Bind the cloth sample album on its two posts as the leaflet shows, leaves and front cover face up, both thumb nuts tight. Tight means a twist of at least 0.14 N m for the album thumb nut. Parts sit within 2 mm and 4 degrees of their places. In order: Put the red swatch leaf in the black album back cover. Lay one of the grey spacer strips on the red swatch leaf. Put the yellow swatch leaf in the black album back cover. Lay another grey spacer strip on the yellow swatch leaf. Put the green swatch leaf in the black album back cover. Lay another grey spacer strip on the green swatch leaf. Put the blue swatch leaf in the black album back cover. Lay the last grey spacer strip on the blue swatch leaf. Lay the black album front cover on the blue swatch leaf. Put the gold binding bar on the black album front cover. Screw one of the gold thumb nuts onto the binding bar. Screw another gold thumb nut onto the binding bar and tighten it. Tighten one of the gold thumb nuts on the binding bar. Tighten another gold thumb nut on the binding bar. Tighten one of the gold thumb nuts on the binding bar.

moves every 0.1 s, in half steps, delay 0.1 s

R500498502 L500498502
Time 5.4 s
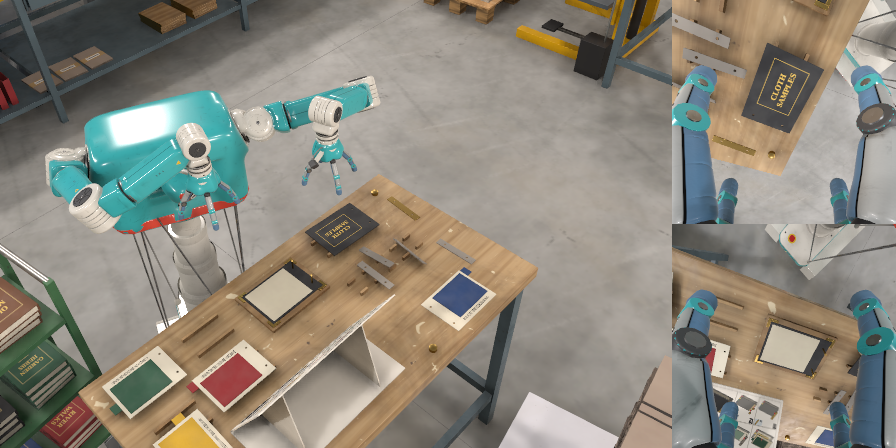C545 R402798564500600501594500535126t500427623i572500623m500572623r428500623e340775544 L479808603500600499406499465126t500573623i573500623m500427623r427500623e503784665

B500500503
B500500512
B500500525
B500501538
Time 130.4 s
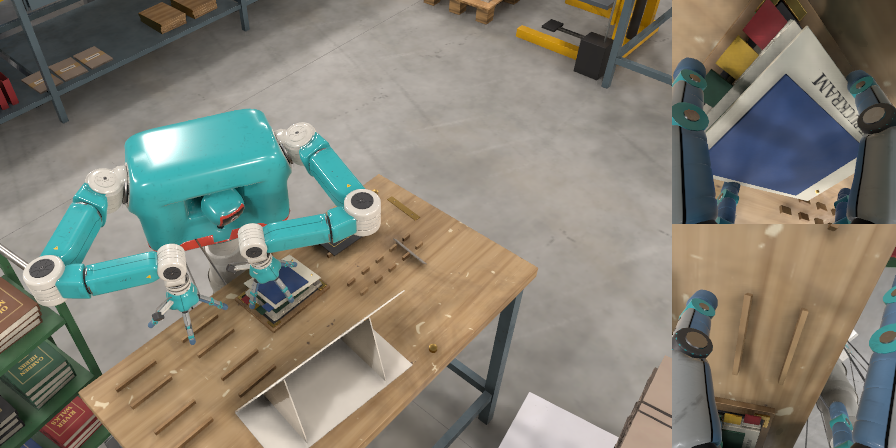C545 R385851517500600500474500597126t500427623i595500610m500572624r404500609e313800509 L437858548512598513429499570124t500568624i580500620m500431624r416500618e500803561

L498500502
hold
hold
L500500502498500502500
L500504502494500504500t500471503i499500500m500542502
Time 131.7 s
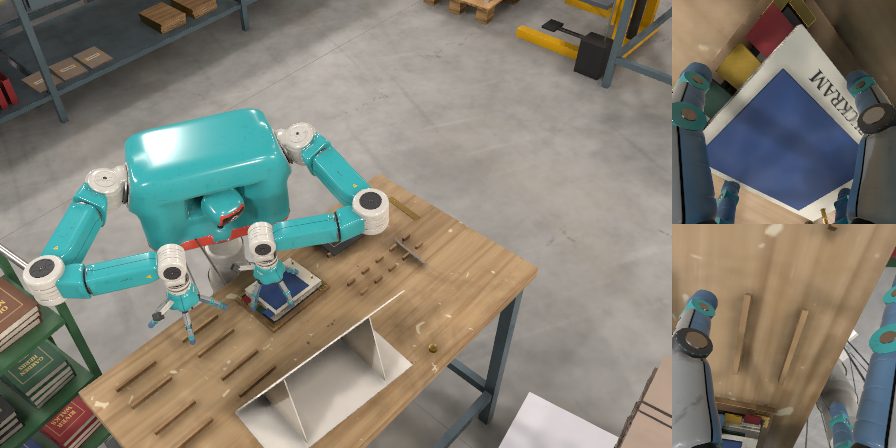C545 R385851517500600500474500597126t500427623i595500610m500572624r404500609e313799509 L437863548503600502429500570124t500568624i576500621m500431624r416500618e506806565

hold
hold
Lt500486503m500521504
Lt500500499m500500501
Lt500502500m500499500
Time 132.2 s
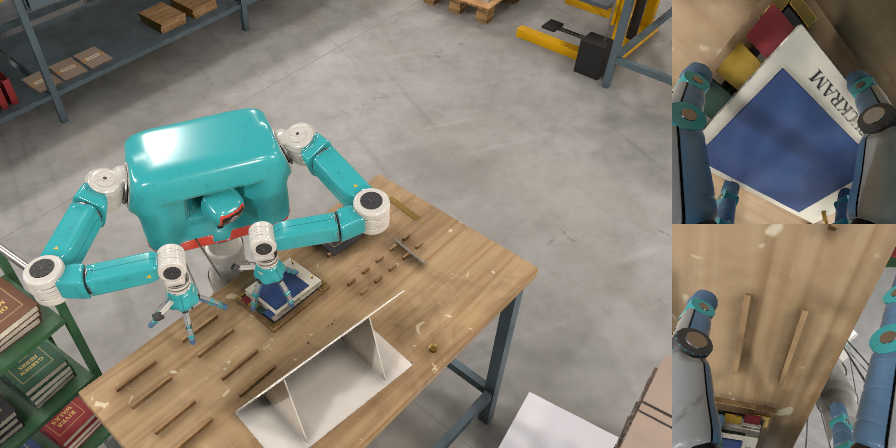C545 R385851517500600500474500597126t500427623i595500610m500572624r404500609e313799509 L437863548502600502429500570125t500569624i576500621m500430624r416500618e506806565

hold
hold
L498492502
L498478502i501500499
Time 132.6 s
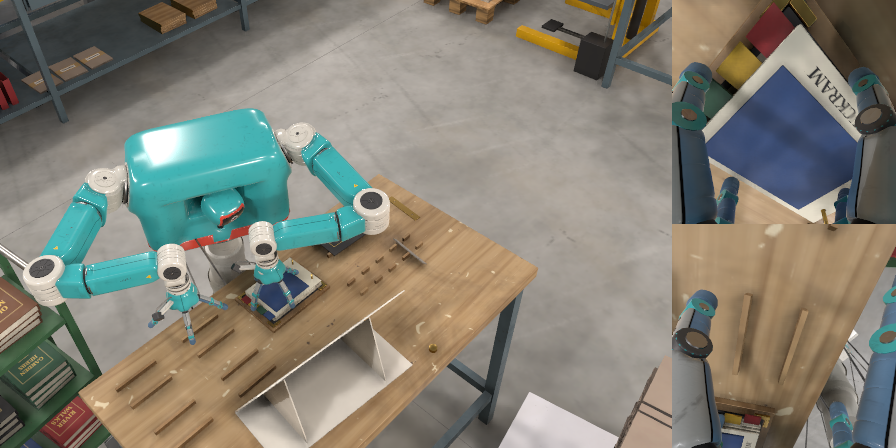C545 R385851517500600500474500597126t500427623i595500610m500572624r404500609e313799509 L437863548502600502429500570126t500571624i576500621m500429624r416500618e506806565

L500460502498500502500t500501500i505500498r497500498
L500450502i510500494m500499500r493500495
L500450502496500502500i515500491
L498464502t500501499i514500491m500499499r496500497
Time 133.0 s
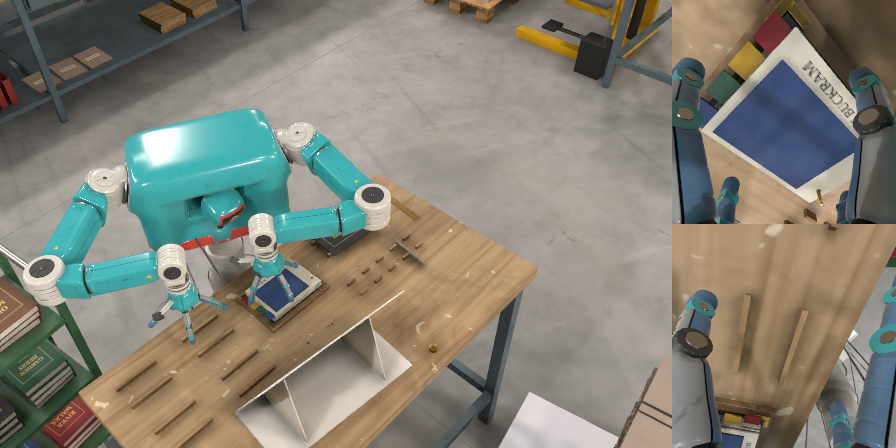C545 R385851517500600500474500597126t500427623i595500610m500572624r404500609e313799509 L437856548501600501429500570126t500572624i582500618m500429624r412500616e507802565

L500480502i510500493m500499499r496500497
Li506500496r496500497
Lm500499500r496500496
Li502500498r496500497
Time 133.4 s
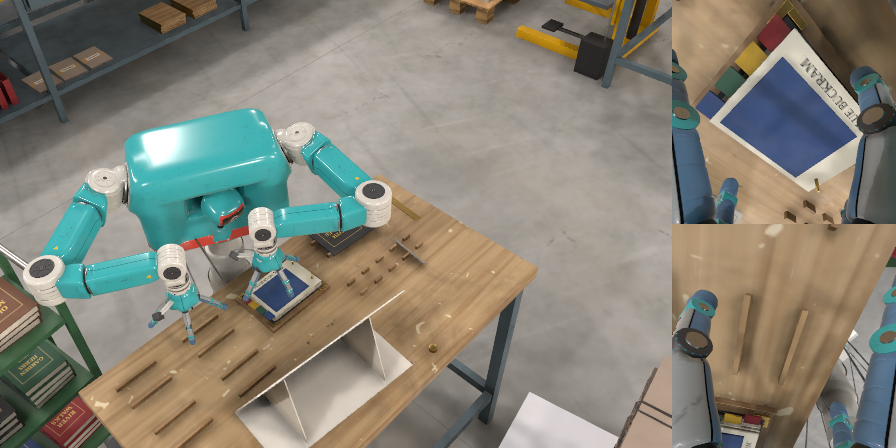C545 R385851517500600500474500597126t500427623i595500610m500572624r404500609e313799509 L437852548501600500429501570126t500572623i594500610m500428623r408500612e507800566

B500500503
B500500512
Lr497500497 B500500527
R502496502 Lr497500497 B500501541
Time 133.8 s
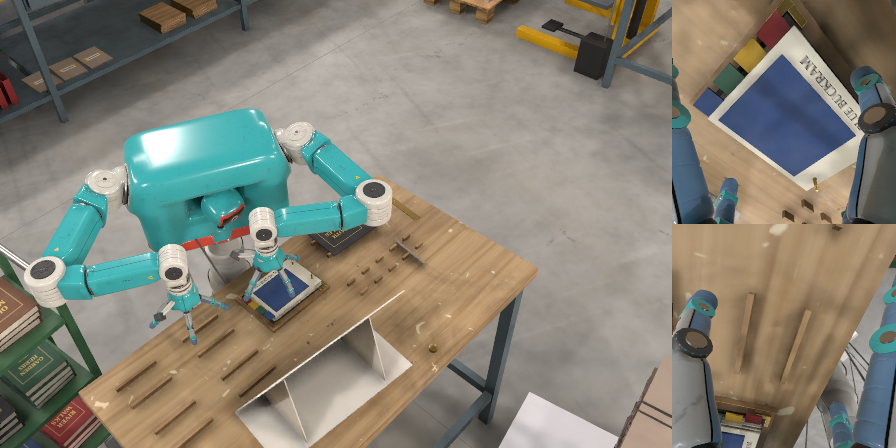C545 R387851517500600500472500596126t500427623i595500610m500572624r404500609e314799508 L438852548501600500428500569126t500572623i596500609m500427623r406500611e507800567

Lr497500497 B500502552
Lr498500498 B500503561
L502498500 B500505568
B500507572
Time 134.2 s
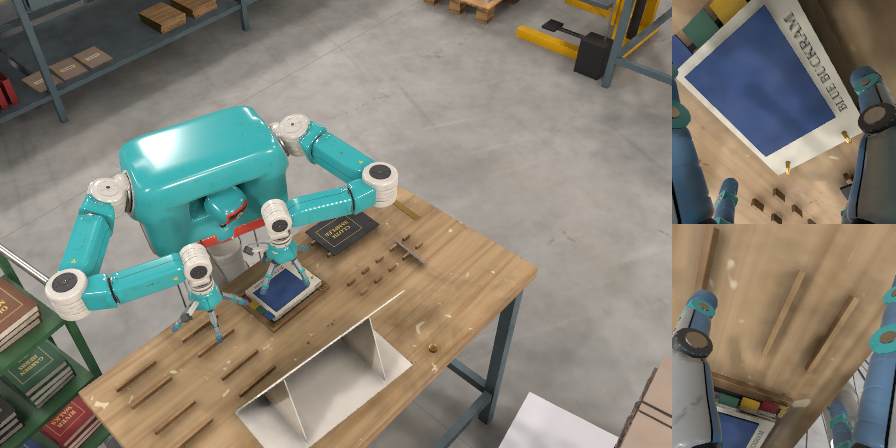C545 R402851517500600500457500590126t500427623i595500610m500572624r404500609e330799498 L447852556501600500417501556126t500572623i596500609m500427623r407500611e512800583

R500496502 Lr498500498 B500510573
B500512571
L500498502r498500498 B499515565
Lr498500498 B499518557
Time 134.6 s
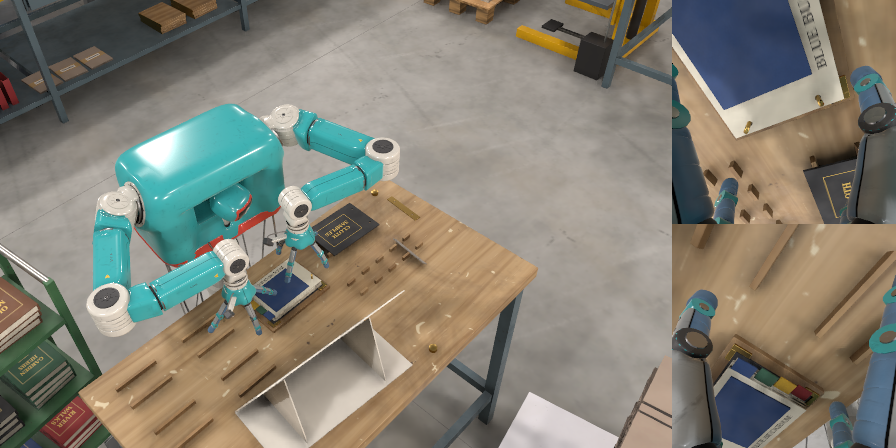C545 R425851521500600500436500577126t500427623i595500610m500572624r404500609e363799484 L459852570501600500406500535126t500572623i596500609m500427623r408500612e515800615

Lr496500496 B498520550
B498522539
R498498500 B498524531
B498525519
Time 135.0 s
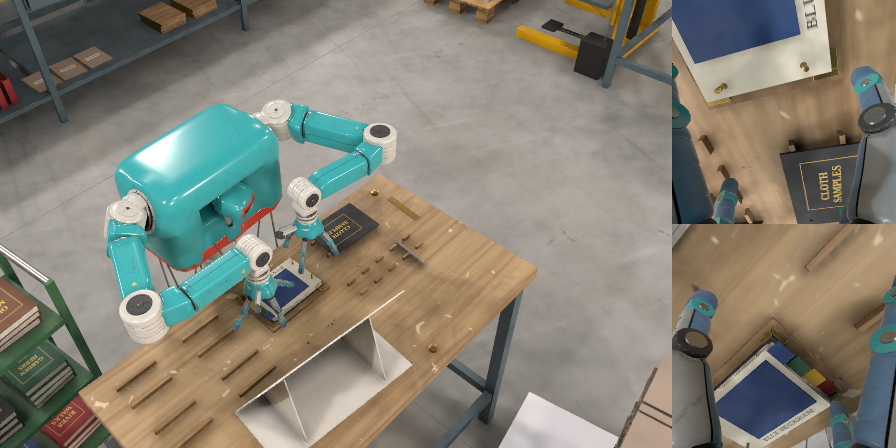C545 R435851524500600500428500569126t500427623i595500610m500572624r404500609e376799480 L463852577501600500403500524126t500572623i596500609m500427623r408500612e514800627

L498496500
hold
hold
hold
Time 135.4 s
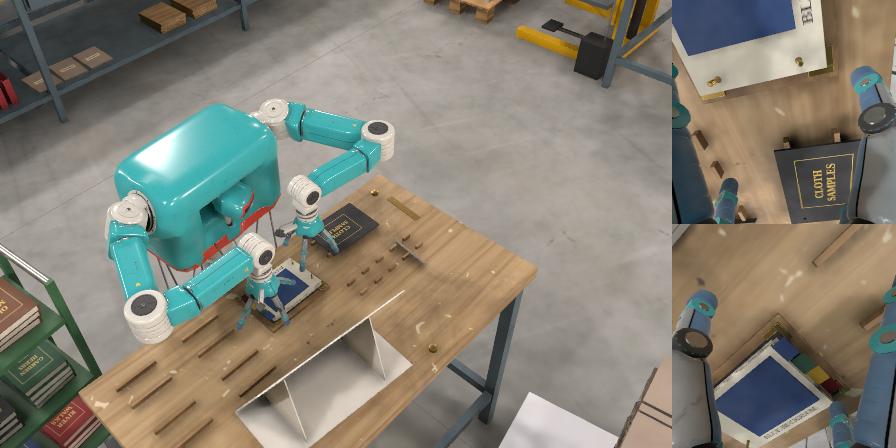C545 R435851525500600500427500568126t500427623i595500610m500572624r404500609e378799480 L463852578501600500403500522126t500572623i596500609m500427623r408500612e513800630

hold
hold
R498498500
hold
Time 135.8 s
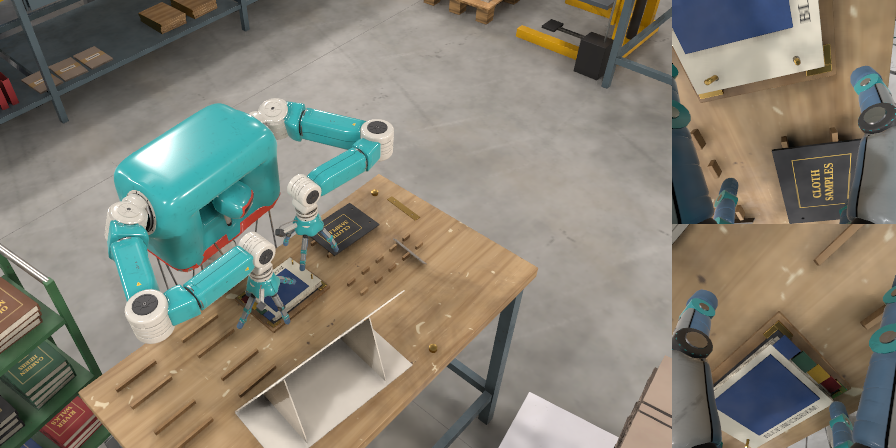C545 R435851525500600500427500568126t500427623i595500610m500572624r404500609e379799480 L463852579501600500402501522126t500572623i596500609m500427623r408500612e512800631

hold
hold
R482498496 L518498502500494500500t500491500m500508500 B500500500
R459498487 L541500505500486500500t500487500m500512500
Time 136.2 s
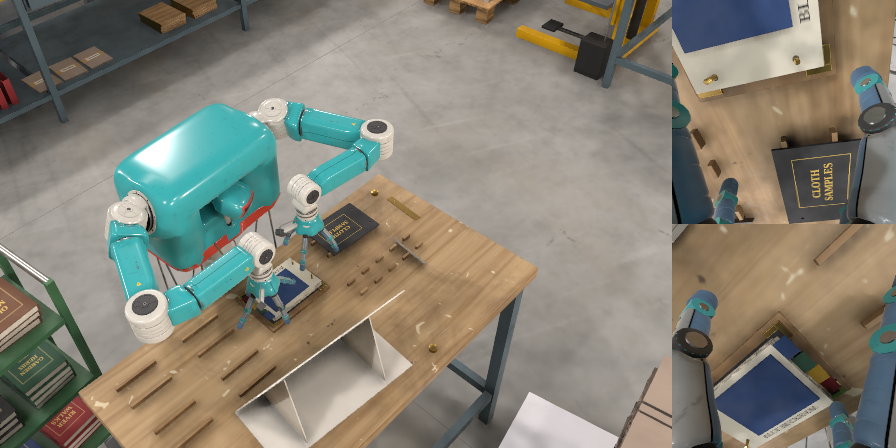C545 R435851525500600500427500568126t500427623i595500610m500572624r404500609e379799480 L463852579501600500402500521126t500572623i596500609m500428623r408500612e512800631

R426496480 L571502508500474500500t500488500m500511500
R399496468 L599504506498466500500t500492500m500510499
R382498462 L619508506498460500500t500494500m500510500
R379498464 L623506510500458500500t500495500m500511500
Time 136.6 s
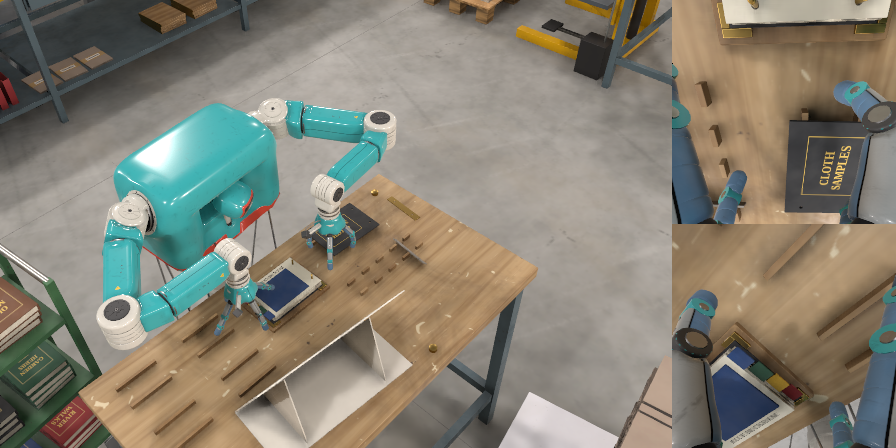C545 R418851520500600500426500568126t500427623i595500610m500572624r404500609e365798476 L481854580500600500400500500101t500558623i596500609m500442623r408500612e515800642

R399498472 L623506512500456500500t500495500m500511500
R426498480 L627506512500456498500t500494500m500511499
R461498487 L629508511500456498500t500493500m500511495
L627506512498456500500t500492500m500512492
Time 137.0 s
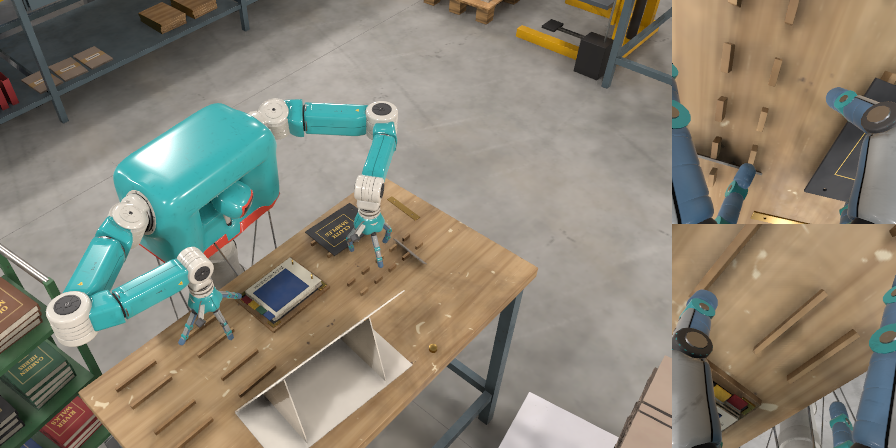C545 R399851514501600500427500568126t500427623i595500610m500572624r404500609e339793476 L509856581500600500405500468082t500551623i596500609m500455623r408500612e517800653

R498496498 L617504510498458500500t500492499m500506495
L603502510500464498500t500493497m500504496
L569502506500476498500t500492493m500501498
R500498502 L539500505500486498500t500495495
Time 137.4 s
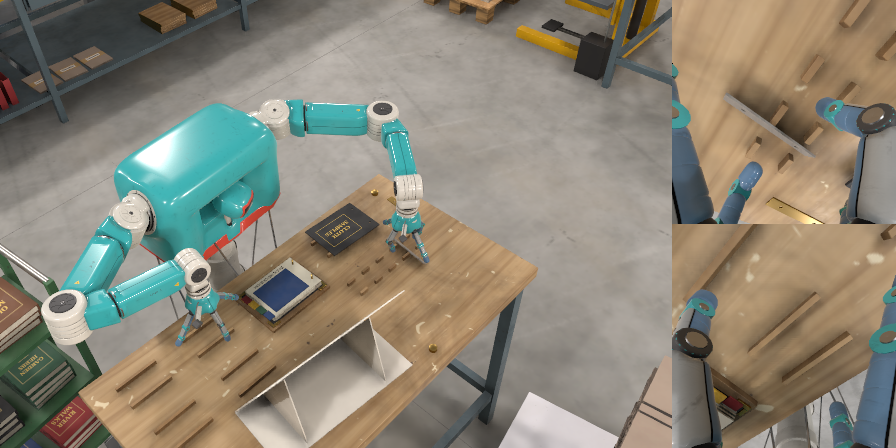C545 R398851514500600500427500568126t500427623i595500610m500572624r404500609e336793476 L532858583499600500418500443062t500541621i596500609m500465616r408500612e518801655

L516498503t500495495
Lt500498500m500504499
Lt500500501m500499500
Lt500499500m500501500
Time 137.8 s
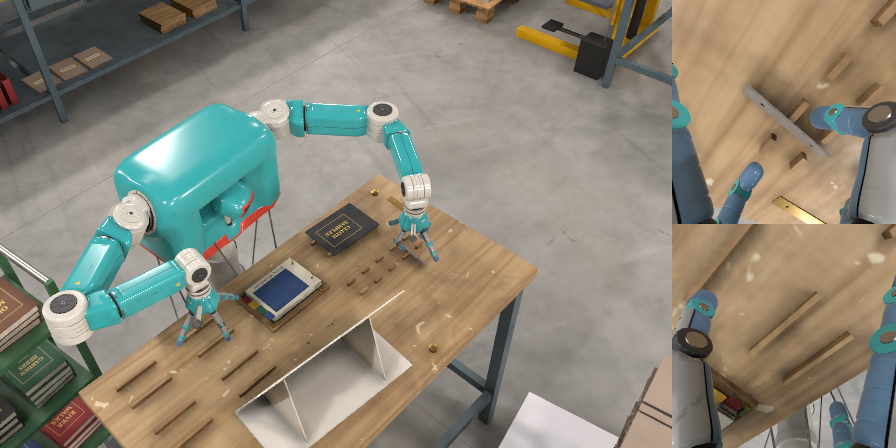C545 R398851514500600500427500568126t500427623i595500610m500572624r404500609e337793476 L536858583500600500420500439055t500535617i596500609m500467615r408500612e517801654

L498498504500498500500t500499498m500498500r497500497
L499512518500492500500m500499500
L499530534500486500500
L499544542500482500500
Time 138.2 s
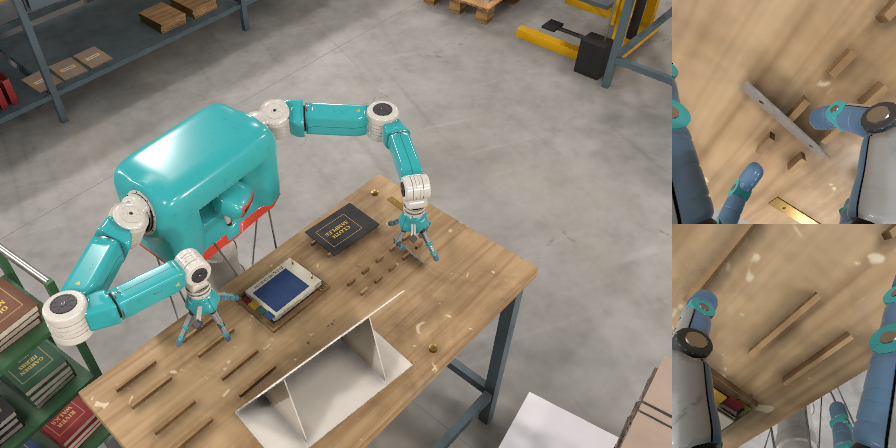C545 R398851514500600500427500568126t500427623i595500610m500572624r404500609e337793476 L536860586500600500423500436055t500535616i596500609m500465615r408500613e518802655

L499548538500484500500
L500542524500490500500
L503530512
L505514510
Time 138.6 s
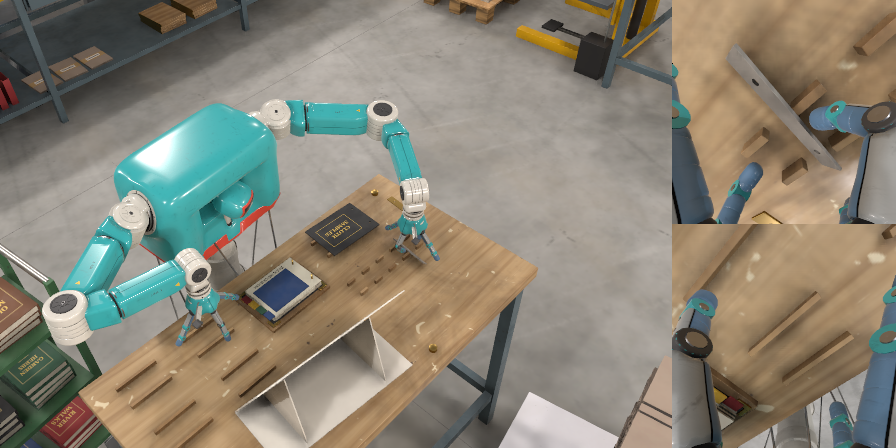C545 R398851514500600500427500568126t500427623i595500610m500572624r404500609e337793476 L536870592500600500429500429055t500535615i596500609m500465615r409500613e517806662

L503502514
L503496516
L501494516
L501496514
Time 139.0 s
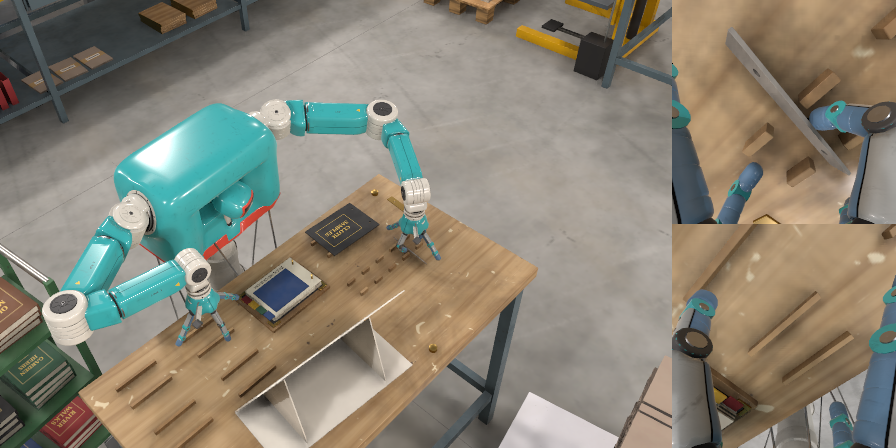C545 R398851514500600500427500568126t500427623i595500610m500572624r404500609e337793476 L537872595500600500429500429055t500535615i596500609m500465615r409500613e517806664

L501496510
L496496504
L492496497
L489494491
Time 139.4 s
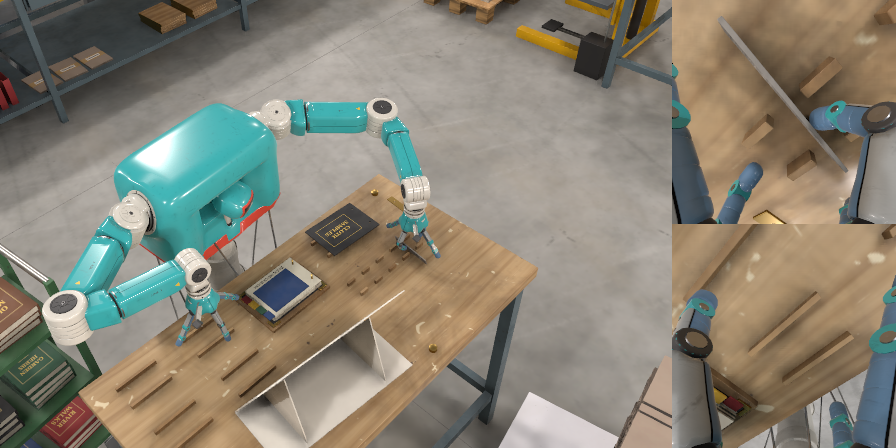C545 R398851514500600500427500568126t500427623i595500610m500572624r404500609e337793476 L537872596500600500429500429055t500535615i596500609m500465615r409500613e517806666

L487490487
L489478485
L491468485
L493472489
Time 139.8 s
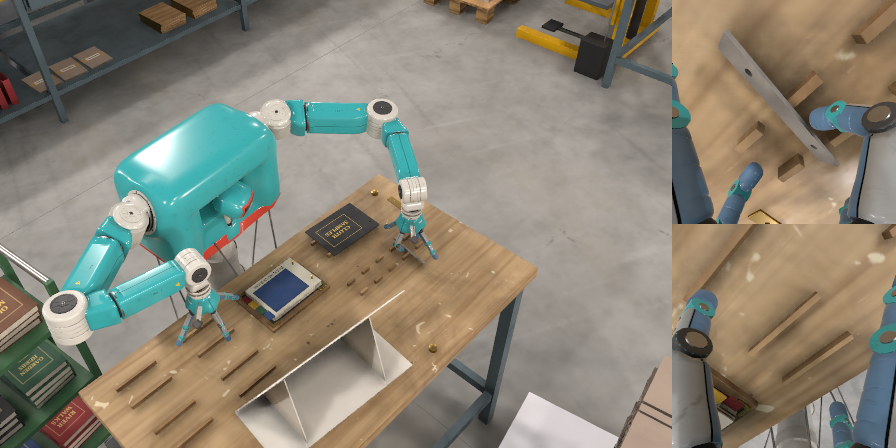C545 R398851514500600500427500568126t500427623i595500610m500572624r404500609e337793476 L535869593500600500429500429055t500535615i596500609m500465615r409500613e517806664

L496482494
hold
hold
hold
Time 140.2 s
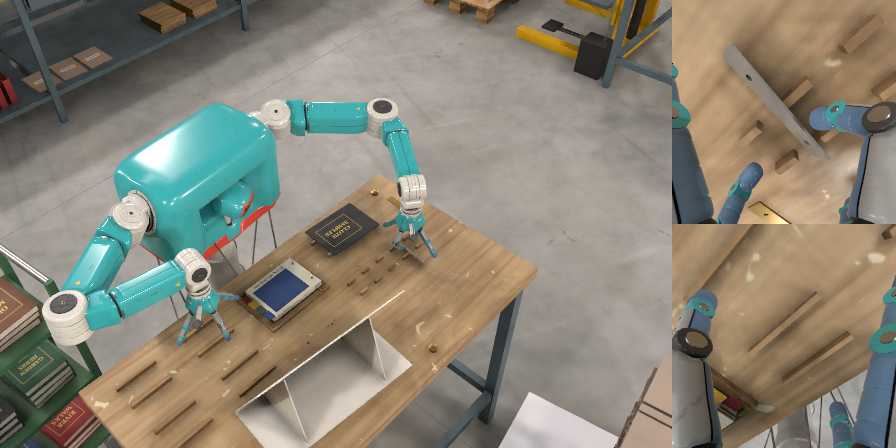C545 R398851514500600500427500568126t500427623i595500610m500572624r404500609e337793476 L534866592500600500429500429055t500535615i596500609m500465615r409500613e517804663

L502494496491502493500
L503490490485506483500
L505488486478508478500
L505488484474508474500
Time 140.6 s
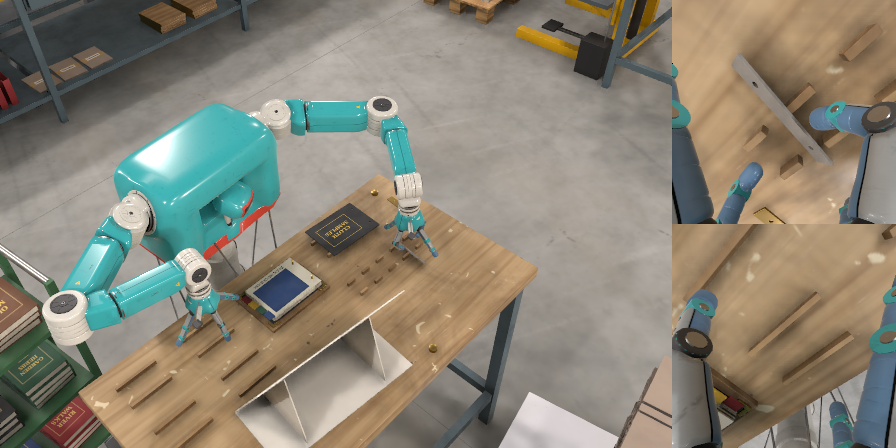C545 R398851514500600500427500568126t500427623i595500610m500572624r404500609e337793476 L535865590508599493427500431055t500535615i596500609m500465615r409500613e517804665

L505496490476504476500
L503502494480502480500
L505504492487502485500
L509502487491500493500
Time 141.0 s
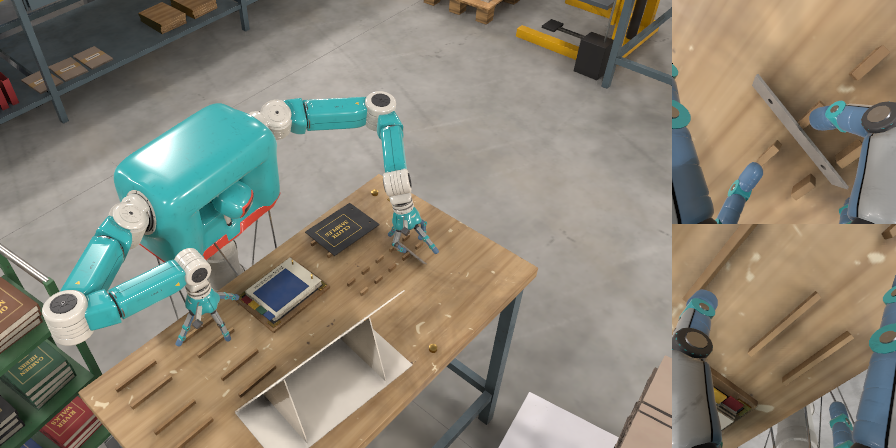C545 R398851514500600500427500568126t500427623i595500610m500572624r404500609e337793476 L537865587523594476425501434055t500535615i596500609m500465615r409500613e517804672

L514500481
L520496476
L522496474
L522496472
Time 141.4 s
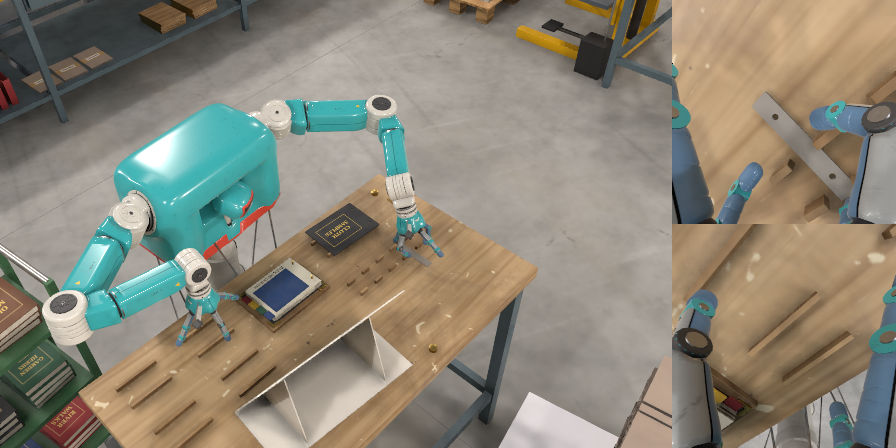C545 R398851514500600500427500568126t500427623i595500610m500572624r404500609e337793476 L541866583525593474425501433055t500535615i596500609m500465615r409500613e517806669

L524496472
L524494472
L522496474
L522496474
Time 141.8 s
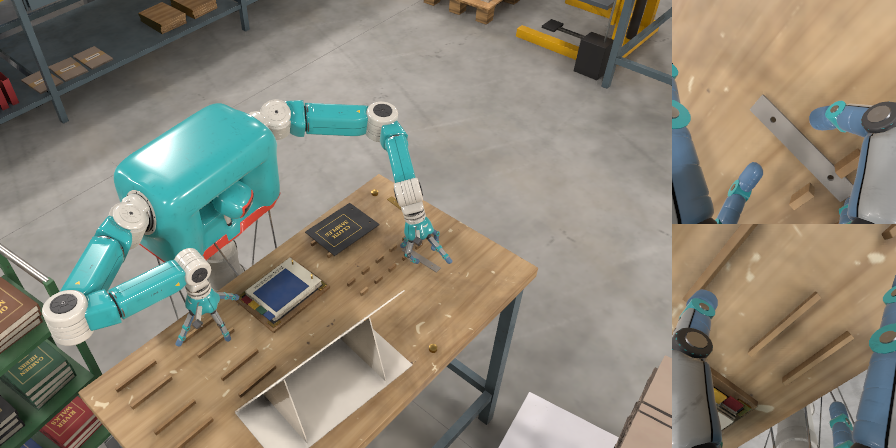C545 R398851514500600500427500568126t500427623i595500610m500572624r404500609e337793476 L546866577524593474425501433055t500535615i596500609m500465615r409500613e517807662

L522496472
L522496472
L522496474
L520496474
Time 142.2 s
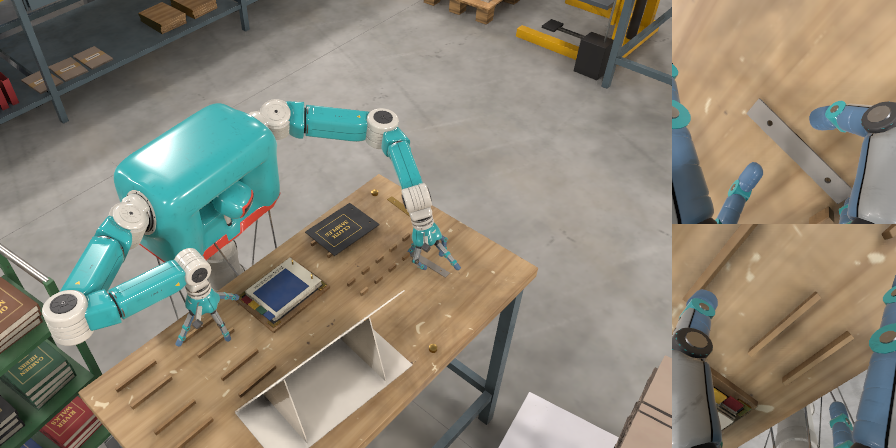C545 R398851514500600500427500568126t500427623i595500610m500572624r404500609e337793476 L550866571524594474425501433055t500535615i596500609m500465615r409500613e517808655

L518498474
L516498475
L510496481500502500500
L503494490502502504500t500498498m500504496r495500496
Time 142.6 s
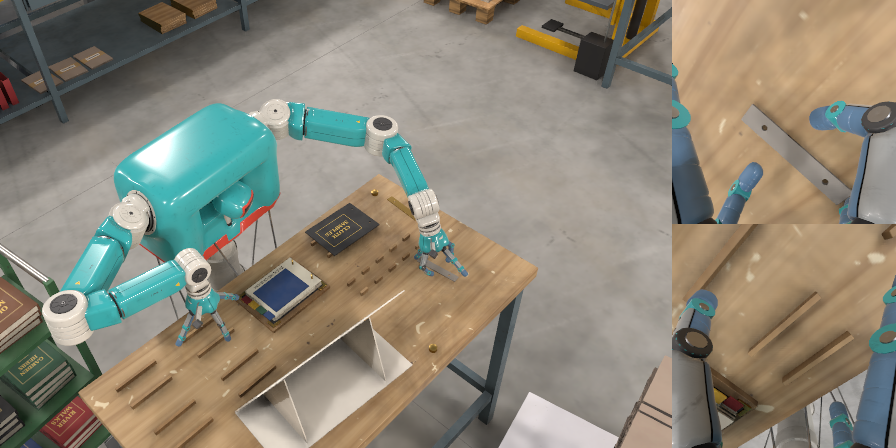C545 R398851514500600500427500568126t500427623i595500610m500572624r404500609e337793476 L554866565524594474425501434055t500535615i596500609m500465615r409500613e516809648

L496490500513500511500t500489496m500511496
L490486505524502520500t500496499i499500501m500506499r496500497
L485484507528504528500t500501500i501500500m500502499r498500498
L483484507530504528500t500496498m500504499r499500499
